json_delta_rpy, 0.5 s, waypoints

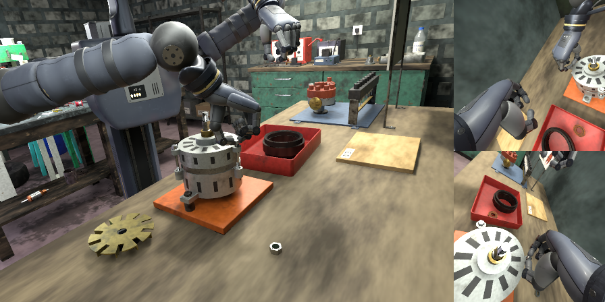R 587 -15 143, 0 0 -100, 17 99 0, 1, tips 18 34 106, 19 56 109, 7 44 73, -10 40 65, -21 39 59. L 514 182 274, 1 0 -100, -97 26 -1, 6, tips 18 -32 106, 18 -62 108, 7 -44 74, -10 -40 66, -21 -39 60. Camera 1002 -344 345, -75 55 -37, 62 78 -9

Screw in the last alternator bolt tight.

{"right": {"position": {"x": -1.2, "y": -3.1, "z": -0.3}, "rotation": {"roll": -0.1, "pitch": 0.0, "yaw": -51.4}, "grip": 0.00, "thumb": {"thumb_x": 0.6, "thumb_y": 6.9, "thumb_z": -3.2}, "index": {"index_x": 1.6, "index_y": -8.7, "index_z": -5.0}, "middle": {"middle_x": 0.0, "middle_y": 0.0, "middle_z": -5.3}, "ring": {"ring_x": 0.1, "ring_y": 0.9, "ring_z": -5.0}, "little": {"little_x": 1.1, "little_y": 1.0, "little_z": -3.8}}, "left": {"position": {"x": 0.2, "y": -0.1, "z": -0.5}, "thumb": {"thumb_x": 0.4, "thumb_y": 0.1, "thumb_z": 0.0}, "index": {"index_x": 0.0, "index_y": 0.1, "index_z": -0.1}, "middle": {"middle_x": 0.0, "middle_y": 0.2, "middle_z": -0.3}, "little": {"little_x": 0.4, "little_y": -0.1, "little_z": -0.2}}}
